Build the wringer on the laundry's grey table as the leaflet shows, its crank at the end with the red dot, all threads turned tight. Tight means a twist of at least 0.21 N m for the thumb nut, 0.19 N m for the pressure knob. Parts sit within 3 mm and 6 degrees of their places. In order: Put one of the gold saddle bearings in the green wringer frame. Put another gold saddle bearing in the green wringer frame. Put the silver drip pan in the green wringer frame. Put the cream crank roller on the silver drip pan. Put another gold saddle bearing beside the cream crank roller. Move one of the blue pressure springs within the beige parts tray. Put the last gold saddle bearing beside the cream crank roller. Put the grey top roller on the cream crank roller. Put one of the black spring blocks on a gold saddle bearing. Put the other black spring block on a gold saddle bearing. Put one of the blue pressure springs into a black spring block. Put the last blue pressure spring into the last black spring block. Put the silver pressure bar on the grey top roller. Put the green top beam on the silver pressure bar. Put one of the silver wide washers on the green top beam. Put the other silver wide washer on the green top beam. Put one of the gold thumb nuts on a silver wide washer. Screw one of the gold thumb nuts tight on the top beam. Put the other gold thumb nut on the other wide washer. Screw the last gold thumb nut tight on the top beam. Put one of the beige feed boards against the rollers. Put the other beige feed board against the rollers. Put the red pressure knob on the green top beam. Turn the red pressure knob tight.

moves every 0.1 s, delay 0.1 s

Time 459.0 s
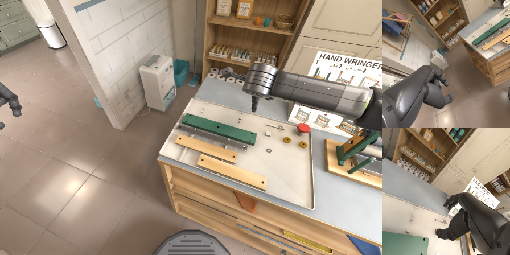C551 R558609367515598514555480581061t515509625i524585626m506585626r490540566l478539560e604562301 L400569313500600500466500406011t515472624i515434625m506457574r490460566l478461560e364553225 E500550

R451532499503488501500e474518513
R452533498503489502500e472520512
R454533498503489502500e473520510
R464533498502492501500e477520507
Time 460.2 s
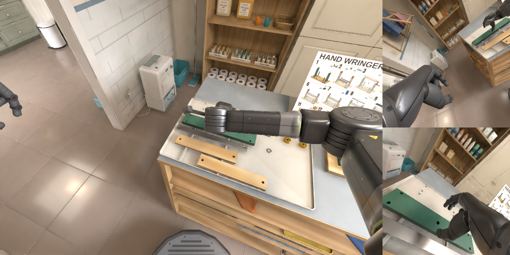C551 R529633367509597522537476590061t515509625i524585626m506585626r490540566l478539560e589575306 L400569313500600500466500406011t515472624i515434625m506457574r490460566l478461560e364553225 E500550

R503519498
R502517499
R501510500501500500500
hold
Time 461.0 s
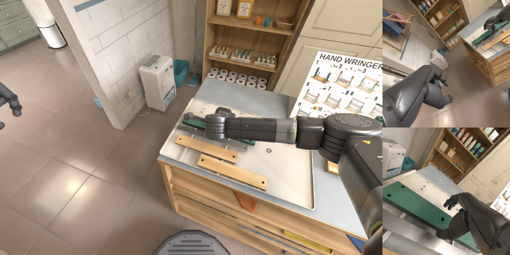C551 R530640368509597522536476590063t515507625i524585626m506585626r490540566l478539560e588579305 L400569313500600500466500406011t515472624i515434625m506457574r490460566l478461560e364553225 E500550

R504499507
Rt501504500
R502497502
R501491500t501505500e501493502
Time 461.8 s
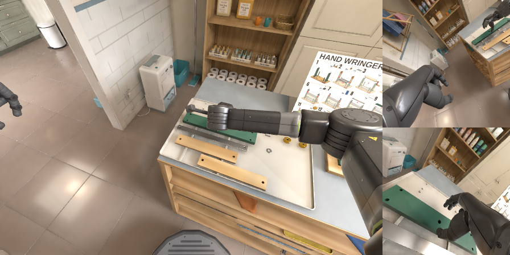C551 R531636369506599513537486592059t515511624i524585626m506585626r490540566l478539560e589575306 L400570313500600500466500406011t515472624i515434625m506457574r490460566l478461560e364553225 E500550

R501499500486500506500
R501499500492500504500t500499500
hold
hold
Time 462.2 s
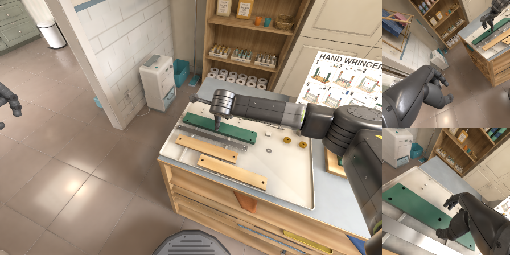C551 R531636369500600500538500593061t515509625i524585626m506585626r490540566l478539560e590574306 L400570313500600500466500406011t515472624i515434625m506457574r490460566l478461560e364553225 E500550

R501500499
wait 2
R502500499
R502500498
R502500498
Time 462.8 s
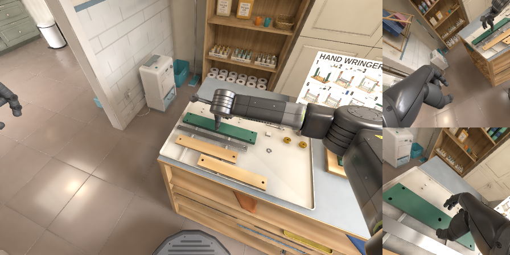C551 R531636369500600500538500593061t515509624i524585626m506585626r490540566l478539560e590574306 L400570313500600500466500406011t515472624i515434625m506457574r490460566l478461560e364553225 E500550

hold
hold
R501501500
R500507500
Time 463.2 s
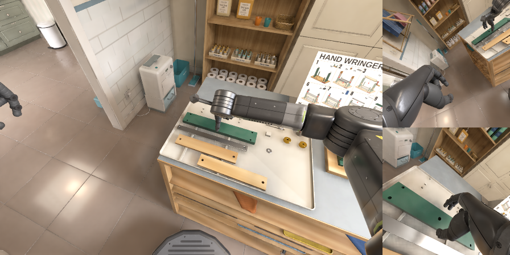C551 R531636368500600500538500593061t515509624i524585626m506585626r490540566l478539560e590574306 L400570313500600500466500406011t515472624i515434625m506457574r490460566l478461560e364553225 E500550

R499515499
R499519499e495507500
R500517500e496505500
R501510500
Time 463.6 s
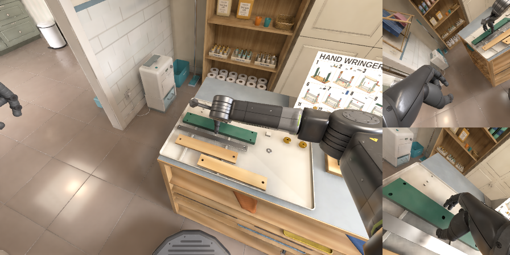C551 R531643368500600500538500593061t515509624i524585626m506585626r490540566l478539560e588576306 L400570313500600500466500406011t515472624i515434625m506457574r490460566l478461560e364553225 E500550

hold
hold
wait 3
R501498500
hold
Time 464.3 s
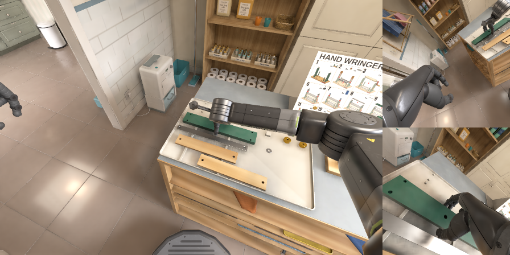C551 R531644368500600500538500593061t515509624i524585626m506585626r490540566l478539560e588577306 L400570313500600500466500406011t515472624i515434625m506457574r490460566l478461560e364553225 E500550

hold
hold
R501500500t500503500m500497500
R501501500t500505500i500497500m500495500
Rt500505500m500495500
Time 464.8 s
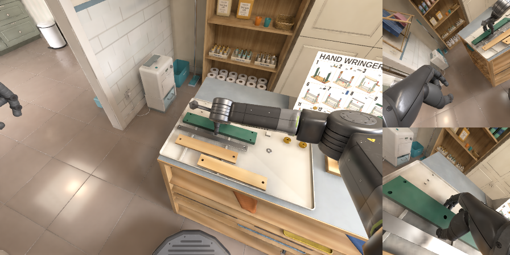C551 R531644369500600500538500593059t515510624i524585626m506583626r490540566l478539560e588577306 L400570313500600500466500406011t515472624i515434625m506457574r490460566l478461560e364553225 E500550

Rt499500500i500496500m500495500
Rt500499500i500496500m500499500
Ri500495500
Ri500495499
Rt500511499i499495499m500494498r500500499l501500499
Rt501523497i499490498m500488497r500500497l501500497
R500494499t502532494i498486498m500484496
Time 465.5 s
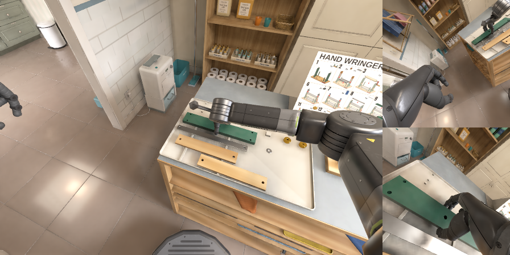C551 R531644369500600500538500593053t515511624i524579625m506580625r490540566l479539560e588577306 L400570313500600500466500406011t515472624i515434625m506457574r490460566l478461560e364553225 E500550

R501485500i499485498r500500497
R503481506t502531493i499484497m499483496r500500497l500500498
R507482516501499500500l500500498
R508491517r500500497l501500498
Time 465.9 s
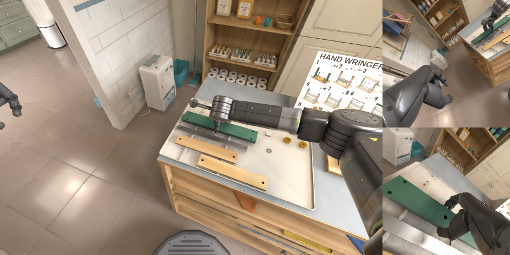C551 R531641369500600500538500593050t515513625i524578626m507578625r490540562l479540556e589576306 L400570313500600500466500406011t515472624i515434625m506457574r490460566l478461560e364553225 E500550

R506498512r500500497l501501498
R503505505
R501508501r500501497l500500498
R501506499l500500498
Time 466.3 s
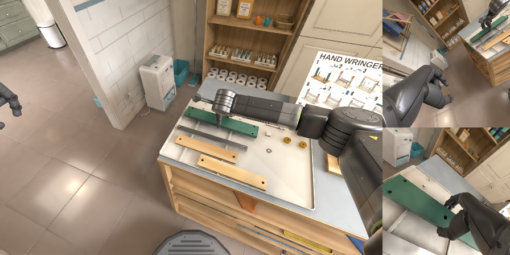C551 R533641374500600500537500593050t515513625i524578625m506578626r490540559l479540554e588575306 L400570313500600500466500406011t515472624i515434625m506457574r490460566l478461560e364553225 E500550

R501502499
R501498499
Rr500501499l500501499
hold
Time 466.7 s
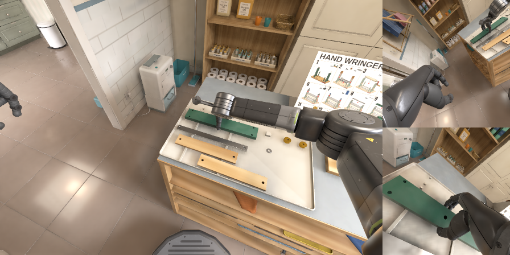C551 R533643374500600500537500593050t515513625i524578625m506578626r490541557l479540552e587577306 L400570312500600500466500406011t515472624i515434625m506457574r490460566l478461560e364553225 E500550

hold
Rr499502499
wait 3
R500498498t501516498i499492499m500492498
Rt499500500i500499500m500499500
Rt500499500i500501500m500501500
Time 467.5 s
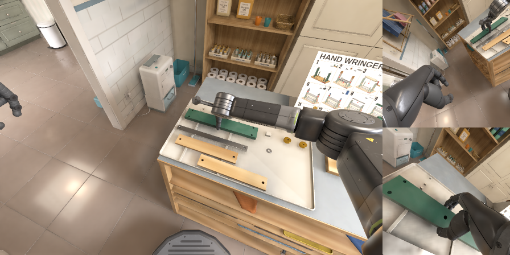C551 R533643374500600500537500593051t515513625i524578625m506578626r490543556l478541551e587577306 L400570313500600500466500406011t515472624i515434625m506457574r490460566l478461560e364553225 E500550

R501498499t500499500i500502500m500502500
Rt500499500i500502500m500502500
Rt500498500i500503500m500503500
Rt500494500i500506500m500506500r500498504l500500502
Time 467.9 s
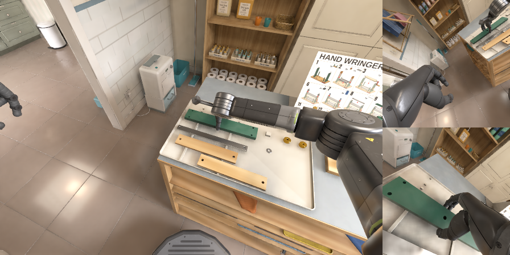C551 R533643374500600500537500593057t515510625i524581625m506581626r490543556l478541551e587577306 L400570313500600500466500406011t515472624i515434625m506457574r490460566l478461560e364553225 E500550

Rt500496500r500499504l500499503
Rt500498500r500498507l501498506
Rt500501500r500500504
Rr500500504l500500503
